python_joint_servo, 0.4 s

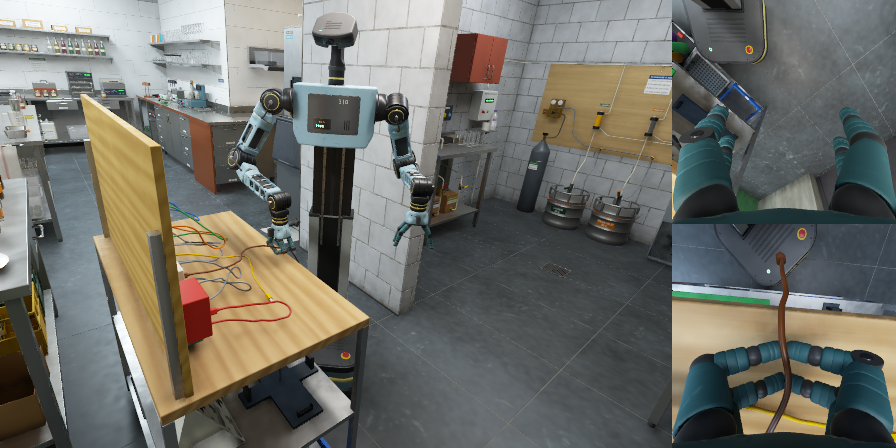R joints 1 33 -46 102 25 -79 -2, 306 -163 871, -1 2 -100, 67 74 1, 0, tips 19 -7 108, 19 8 107, -19 4 109, -19 -5 109. L joints -29 14 14 122 19 -96 -94, 272 340 952, 0 0 -100, 0 100 0, 112, tips 19 66 131, 19 -66 131, -19 -66 131, -19 66 131. Torso joints 927. Base. Camera 1543 106 1540, -92 -5 -39, -7 100 5
right.servo_j([0.020, 0.581, -0.802, 1.789, 0.434, -1.373, -0.035])
right.gripper.move(0.000)
right.move_thumb(0.019, -0.007, 0.108)
right.move_index(0.019, 0.008, 0.107)
right.move_middle(-0.019, 0.004, 0.109)
right.move_ring(-0.019, -0.005, 0.109)
left.servo_j([-0.503, 0.250, 0.238, 2.129, 0.329, -1.668, -1.635])
left.gripper.move(0.112)
left.move_thumb(0.019, 0.066, 0.131)
left.move_index(0.019, -0.066, 0.131)
left.move_middle(-0.019, -0.066, 0.131)
left.move_ring(-0.019, 0.066, 0.131)
torso.move(0.927)
base.move(0.000, 0.000, 0.000)

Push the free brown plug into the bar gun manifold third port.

right.servo_j([0.030, 0.508, -0.621, 1.855, 0.446, -1.562, 0.343])
right.move_thumb(0.019, 0.008, 0.094)
right.move_index(0.019, -0.013, 0.087)
right.move_middle(-0.019, -0.016, 0.086)
right.move_ring(-0.019, 0.015, 0.087)
